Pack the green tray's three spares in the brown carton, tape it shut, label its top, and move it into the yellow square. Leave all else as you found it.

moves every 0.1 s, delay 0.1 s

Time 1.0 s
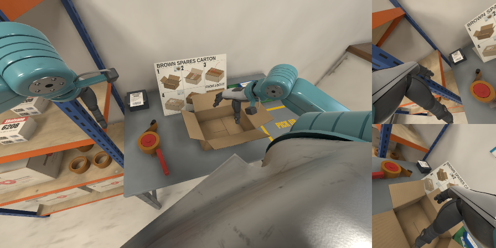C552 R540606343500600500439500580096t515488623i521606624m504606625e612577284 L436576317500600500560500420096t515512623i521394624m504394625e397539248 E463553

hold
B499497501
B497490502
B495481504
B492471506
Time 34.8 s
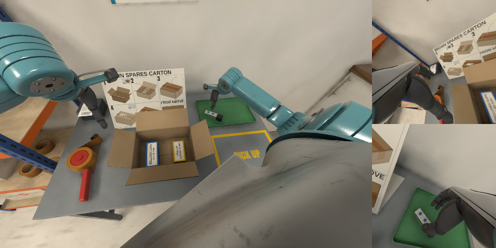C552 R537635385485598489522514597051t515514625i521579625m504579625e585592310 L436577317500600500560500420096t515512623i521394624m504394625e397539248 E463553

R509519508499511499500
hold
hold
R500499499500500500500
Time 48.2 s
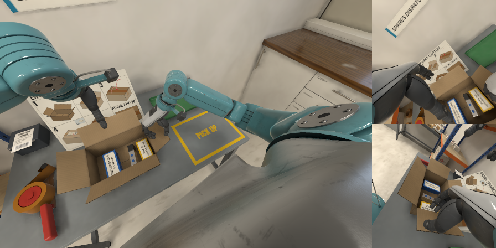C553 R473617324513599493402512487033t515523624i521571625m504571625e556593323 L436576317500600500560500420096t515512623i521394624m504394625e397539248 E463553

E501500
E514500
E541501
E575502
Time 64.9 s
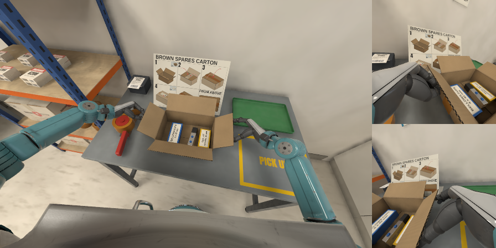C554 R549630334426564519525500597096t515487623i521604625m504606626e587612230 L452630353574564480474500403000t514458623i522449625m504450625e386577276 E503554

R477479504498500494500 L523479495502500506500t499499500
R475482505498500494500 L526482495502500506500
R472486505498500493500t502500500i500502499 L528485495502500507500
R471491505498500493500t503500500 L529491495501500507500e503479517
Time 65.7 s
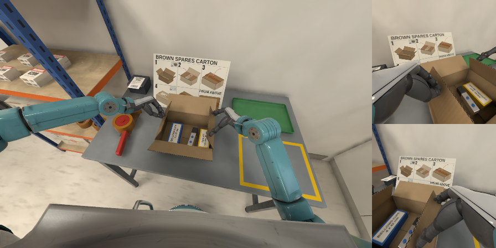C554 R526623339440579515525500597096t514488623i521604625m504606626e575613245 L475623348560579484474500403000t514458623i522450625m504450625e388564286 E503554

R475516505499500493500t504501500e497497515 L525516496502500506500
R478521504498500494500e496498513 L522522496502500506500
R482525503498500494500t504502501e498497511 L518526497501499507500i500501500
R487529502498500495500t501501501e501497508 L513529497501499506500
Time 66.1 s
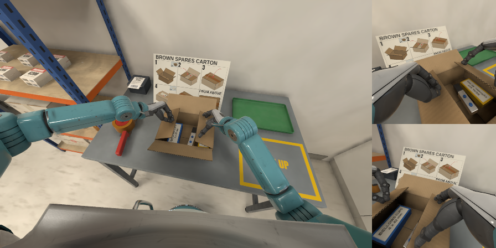C554 R517631341448585514525500597096t518488623i521605624m503607625e574612251 L484631347552584486474501403000t514458623i522449625m504451624e395571289 E503554

R492531501499500496500t498499500m501500500e499499503 L508531498501500504500
R497532500499500498500 L503533499500500502500
R501530500m501499500 L498531500
R502520499t499500500 L496522500499499501500
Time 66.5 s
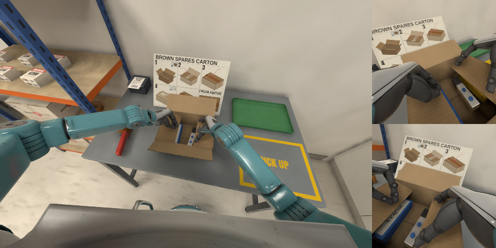C554 R515644341452587513525499597096t516488623i521605624m505607625e573612250 L486643346549586487474501404000t514458623i522449626m504451624e400577289 E503554

Rt499500500m499498500
hold
R501501500m498498501 Li499502499
hold
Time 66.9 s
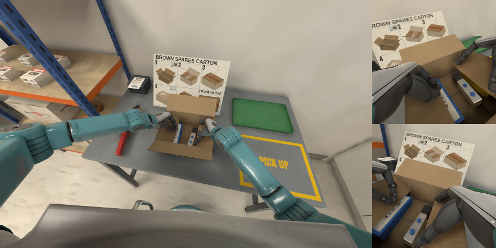C554 R516645341451586513525499597096t515488623i521605624m506607625e573612250 L485646346549586487474500403000t514458623i522450625m504451624e401578289 E503554

Rm497498501
hold
R500497500m497497500 L500497501
R500479500 L500478501
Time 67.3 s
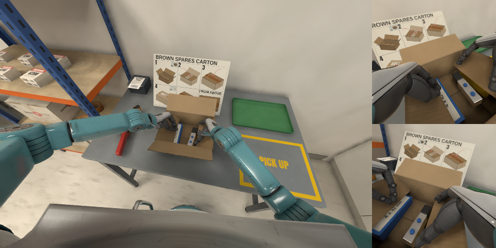C554 R516645341451586513525500597096t515488623i521605624m504607625e573612250 L485645346548586487474500403000t514458623i522450625m504451625e400578289 E503554

R501459500 L499458501
R507452499 L492452501
R513458498m499500500 L486455502501501500500
R512470499500498499500m501501500 L486464500503503500500
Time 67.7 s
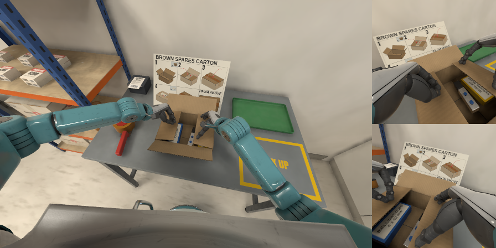C554 R519628340452586513525500597096t515488623i521605624m502604625e576611253 L482627347548587488474501403000t514458623i522449625m504450625e394570289 E503554

R507482500500496499500m502502500e512493510 L490472496505505500500
R502489502501492498500 L493478491508509499500
R500491503502489497500 L496482488511512499500
R498492505503486496500 L499487488512512500500
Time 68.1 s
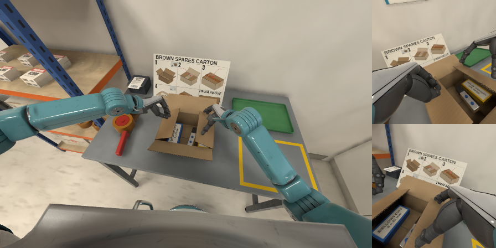C554 R520621340453588509515497599096t515488623i521605624m504606625e581608257 L478617344548588492463512408000t514458623i522449625m504450625e387564285 E503554

R496494505503484495500 L501492489510511500500
R495497505502485496500 L501495491508508500500e494493496
R494498505502486497500 L501497492506506499500e495494497
R495498505503487497500 L500498493505506499500e496497497
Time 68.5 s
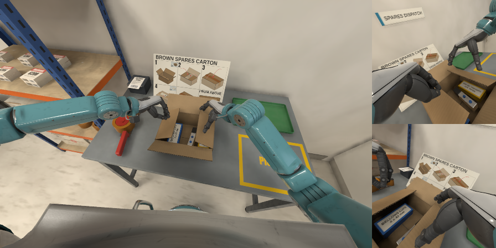C554 R518620342457590503492493599096t515488623i521605624m504606625e584603263 L479614340547588498452524416000t514458623i522449625m504450625e384562283 E503554

R495499504502488496500 L500498494505506500500e496498497
R495499504502489497500 L501498493505506500500
R495499504502490497500 L501498492506506500500
R495500503502490497500 L500498492506506500500
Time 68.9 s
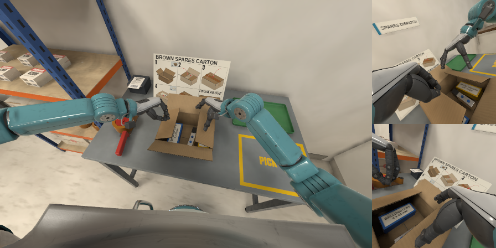C554 R516619344462592499476491597096t515488623i521605624m504606625e585600268 L479613337547588501445530422000t514458623i522449625m504450625e383561282 E503554

R495500503502490497500 L500499492506506500500
R496500503502491498500 L501499492506507499500
R496500503501491498500 L501499491507507499500
R496499503501491498500 L500499490507507500500
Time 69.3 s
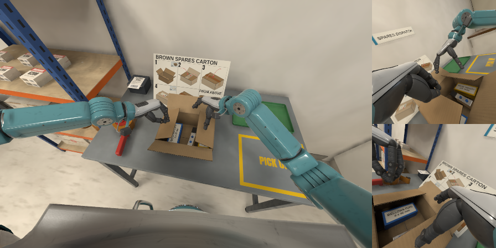C554 R515619345466594496462490592096t515488623i521605624m504606625e586598271 L479612334548588505438538432000t514458623i522449625m504450625e381560280 E503554

R495499503502491498500 L500500490507507500500
R496500503502492498500 L501499490508508500500
R496500503501492497500 L501499489508508500500
R496499503501491497500 L501499489508508500500
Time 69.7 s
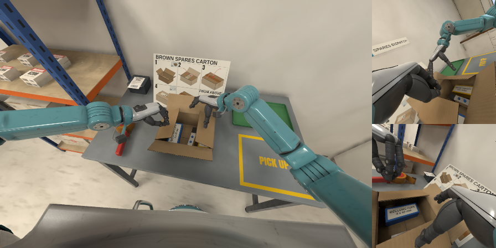C554 R513619346470595494450489586096t515488623i521605624m504606625e585595275 L479612330549587510431545444000t514458623i522449625m504450625e380557279 E503554

R496500503502491498500 L501500489508509499500
R496500503502492498500 L501500488508509499500
R496500503502492497500 L501500488509509500500
R496500503502491497500 L501501487509509500500
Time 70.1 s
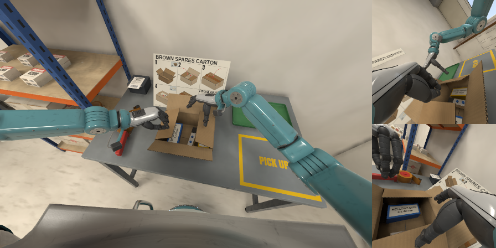C554 R511619348474596493439489579096t515488623i521605624m504606625e584593278 L480612325551585514425552459000t514458623i522449625m504450625e379554279 E503554

R495500502501491498500 L500501488509509500500
R496500502501491498500 L500501488508509500500
R496500503502491497500 L501500488508509500500
R496500503502492497500 L501500489508509500500
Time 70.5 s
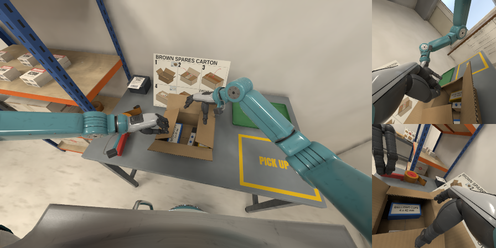C554 R510619349479597492429490569096t515488623i521605624m504606625e582590282 L480612320553583519421556477000t514458623i522449625m504450625e379551280 E503554

R495499503501491498500 L501501488508509500500
R494500504502488497500 L501501486510510500500
R492500505503485495500 L501501483513513499500
R491500505503483495500 L500502483513513499500
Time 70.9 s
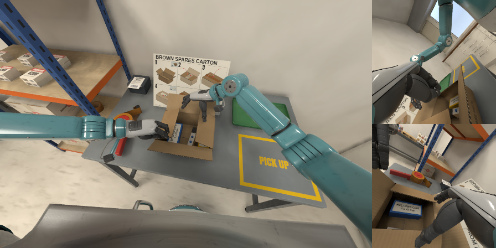C554 R507619350486599492417492555096t515488623i521605624m504606625e578586286 L480612314557579523419558498000t514458623i522449625m504450625e378550280 E503554

R492499505503483495500 L500502485511512500500
R493500504503486496500 L500502489509509500500
R494500504502489497500 L501502492506506500500
R495500503502490497500 L501502494504505500500
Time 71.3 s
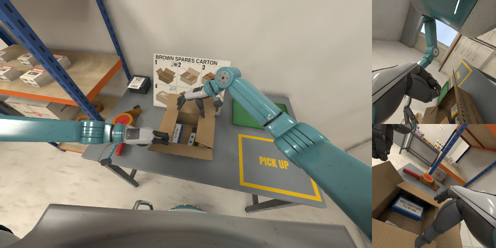C554 R505619352493600494407496536096t515488623i521605624m504606625e572581291 L480613309560576526420558517000t514458623i522449625m504450625e378550280 E503554

R495501503502490497500 L501501494505505500500
R495504503502489497500 L500503490508508500500
R495509503502489497500 L500506486510510500500
R497519502501493498500 L500511485510510500500
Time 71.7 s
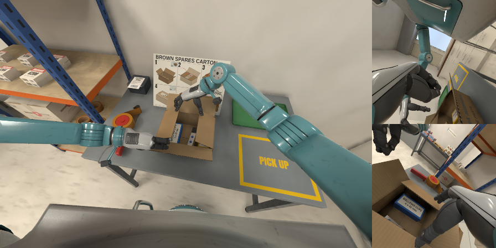C554 R503621354498600496402499521096t515488623i521605624m504606625e566578294 L481614305563573527423555532000t514458623i522449625m504450625e379550280 E503554

R498530501 L499516485508509500500
R500537500 L499524485505505500500
R500537500501500499500 L499530488502502500500
R500525499 L500530500
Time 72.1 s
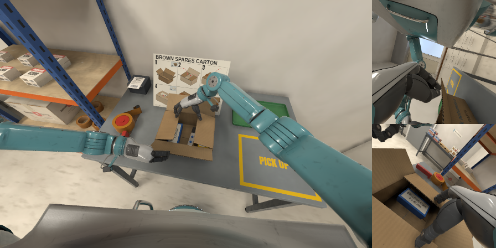C554 R502635354499600496402500518096t515488623i521605624m504606625e561581293 L480624299566570528426552543000t514458623i522450625m504450625e380556281 E503554

L502524513
L504507520499500500500
L504490522498500500500
L504482525498499501500
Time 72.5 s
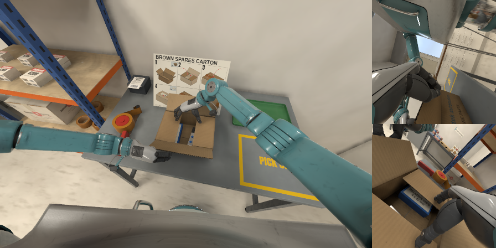C554 R502637354500600497402500518096t515488623i521605624m504607625e561582293 L482627306566570526427553543000t514458623i522449625m504450625e384558285 E503554

L505483527497499501500
Rm500499500 L505487528497500501500e513486517
L505490529497500500500e515488517
Rt501499500 L506494530497500500500
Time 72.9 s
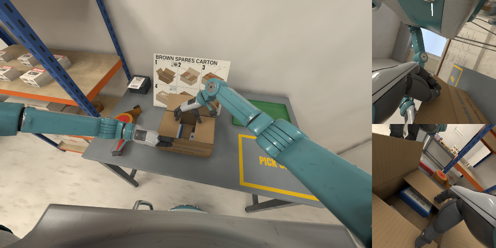C554 R502637354500600497402500518096t515488623i521605624m504606625e561582292 L484621318565572523426554540000t514458623i522450625m504451625e389552291 E503554

R500501500 L506498531498500501500
L506504530498499501500
L506509528497499501500
L505516523497500500500
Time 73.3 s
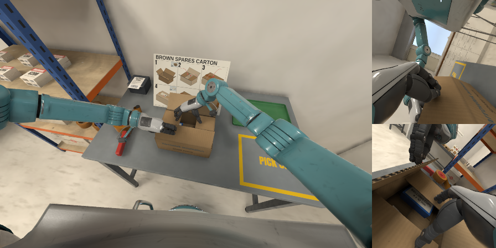C554 R502638354500600497402500518096t515487623i521605624m504606625e561582293 L486624330564574520425555538000t514458623i522450625m504450625e397553298 E503554

L504522520497500500500
L502528515497499501500i500505499m500502500
Rt501501501m500500501 L502529509496499502500t501496499i499507498m500504499
L501521504t501497500i499505498m500502499
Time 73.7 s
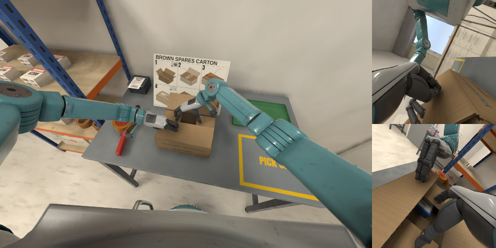C554 R502638354500600497402500518096t515487623i521605624m504606625e561582293 L487632336564575517425556535000t513456622i522450626m504450626e406560301 E503554

Lt502496499i499505497m500503498
Lt502494499i499505498
Lt503493498i499505498
Lt503491497i499506497
Rm501500500 Lm501504498
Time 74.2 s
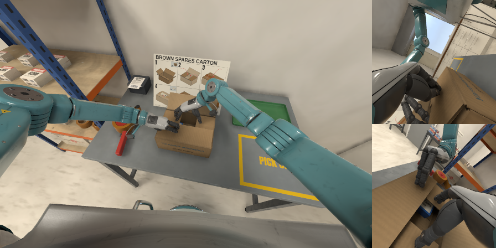C554 R502638354500600497402500518096t515487623i521605624m504606626e561582293 L487634336564575517425556535000t513456623i522452625m504450625e407561301 E503554

Rt501502501 Lt503495499i499503499m500503499
Lt502500500i500499500m500501500
Rm500500499 Lt502501500
Lm500501499
Lt502497499i500503499m500502499
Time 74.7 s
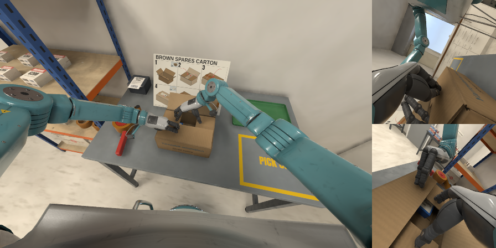C554 R502638354500600497402500518096t516488623i521605624m504607625e561582293 L487634336564575517425556535000t513457623i522451625m504449626e407561301 E503554

R501491501 Lt503486494i499509496m501506497
R505471503 Lt503485493i499510495
R507461505500501501500 Lt502492497i499504498m500504498
R505470504499502501500t499499500 Lt502495498i498503499m500505498
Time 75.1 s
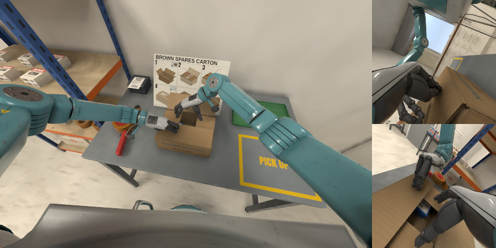C554 R504628355499600497402500519096t516489623i521605624m504607625e564579294 L487634336564575517425556535000t513455622i523455624m504450625e407561301 E503554

R503483504498505501500 Lt502499500i498500500m500503499
R503488505497508501500
R504489506496511501500 Li499503499
R505490507496514502500e509496502 Li499502499m501502498
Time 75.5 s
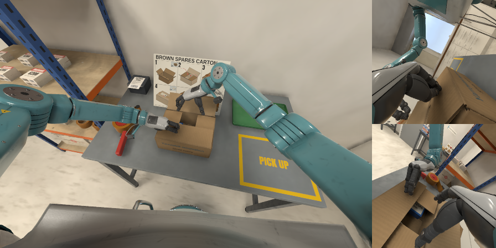C554 R506621357497600492405500532096t515488623i521605624m504607625e566578295 L487634336564575517425556535000t512455622i522452625m503449626e407561301 E503554

R504491507496515502500e509497501 Lt503497500m501503498
R504494506496513502500 Lt503495500i498504498
R503496506496512502500 Lt504494499
R503497505496512502500 Lt504495499i499504498m500504498
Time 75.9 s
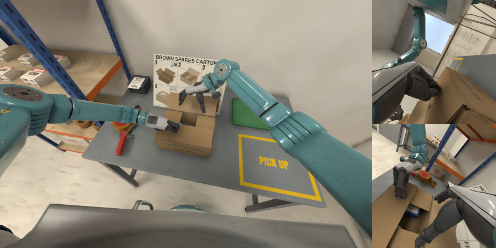C554 R507618359493599488412499548096t515488623i521605624m504607625e569577295 L487634336564575516425556535000t512454623i521452625m504448626e407561301 E503554

R503496505496512501500 Lt504497499i500503499
R503497506496512501500
R503497506496513502500 Lm501504498
R503498506496513502500 Lt504495499i499504498m501505498
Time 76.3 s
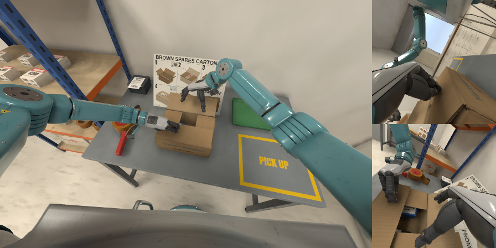C554 R508617361488598484423501564096t515488623i521605624m504607625e570577294 L487634336564575516425556535000t512454622i521452625m503448626e407561301 E503554

R503497506496514502500 Lt504493498i499505497m501505497
R504497507496516502500
R504498507495518502500 Lt504496499i499503499m501505498
R504498507494518502500 L500503499t504494498i499504498m501505497
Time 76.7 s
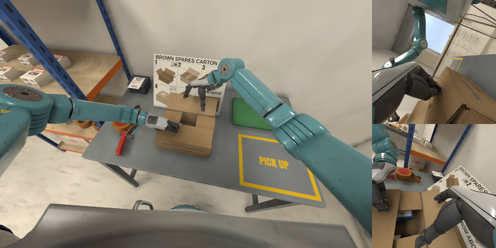C554 R509615364479596480442504582096t515488623i521605624m504607625e571578294 L487634336564575517425556535000t512454622i521452625m504448626e407561301 E503554

R504497507494518502500
R504497507495518502500 Lt504492497i499507497m500507497
R505497507495518503500 Lt505491497i499507497m500507497
R505497507495518503500
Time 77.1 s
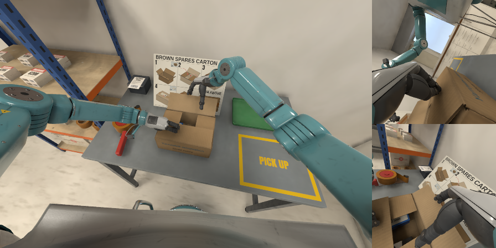C554 R511614366472594479463509592096t515488623i521605624m504607625e571578294 L487634336564575517425556535000t512453622i521453624m504448626e407561301 E503554

R504498507495517502500 Lt505487495i499511496m501510496
R503498506495514501500 Lt505492497i499507497m501508497
R503498505496512501500 Lt504497500i498503499m500506498
R502498505497512502500 Lt502499500i497502500
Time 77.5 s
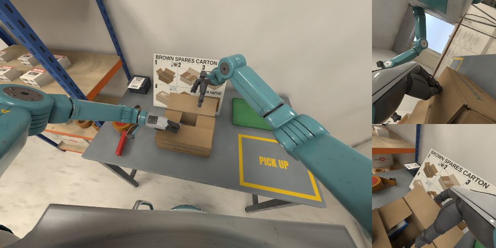C554 R512613369465591480484515597096t515488623i521605624m504607625e571578294 L487634336564575516425556535000t513453622i522454624m504449627e407561301 E503554

R502499505497511502500
R503500505497511501500 Lt504498499i499505498m501506497
R502500505496511501500
R502500504496511501500
